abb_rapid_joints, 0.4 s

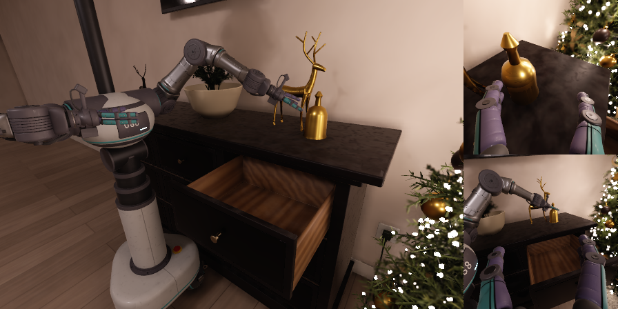R joints 142 75 47 126 7 -30 8, 294 -102 1003, 23 97 -7, 97 -23 -5, 83, tips 0 -50 96, 8 49 97, -8 49 97. L joints 143 17 -10 82 76 17 10, 500 392 949, 74 47 -48, 51 -86 -7, 83, tips 0 50 96, 8 -49 97, -8 -49 97. Torso joints 179. Camera 819 -362 1120, -58 71 -40, 78 62 -4
T_ROB_R: MoveAbsJ [141.7,75.4,46.9,126.5,7.0,-30.4,8.0], vmax, fine, tool0;
T_ROB_R: g_MoveTo 83.2;
T_ROB_R: Set_thumb [0.0,-49.8,96.1];
T_ROB_R: Set_index [7.6,49.0,96.9];
T_ROB_R: Set_middle [-7.6,49.0,96.9];
T_ROB_L: MoveAbsJ [142.7,17.2,-9.6,82.0,76.1,16.7,10.3], vmax, fine, tool0;
T_ROB_L: g_MoveTo 83.2;
T_ROB_L: Set_thumb [0.0,50.0,96.0];
T_ROB_L: Set_index [7.6,-49.3,96.7];
T_ROB_L: Set_middle [-7.6,-49.3,96.7];
Set_torso [178.9];

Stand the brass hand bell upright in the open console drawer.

T_ROB_R: MoveAbsJ [141.4,75.5,46.9,126.6,7.1,-30.4,7.6], vmax, fine, tool0;
T_ROB_L: MoveAbsJ [138.5,21.0,-1.1,75.3,74.1,35.9,15.2], vmax, fine, tool0;
T_ROB_L: Set_index [7.6,-49.4,96.7];
T_ROB_L: Set_middle [-7.6,-49.4,96.7];
Set_torso [180.5];
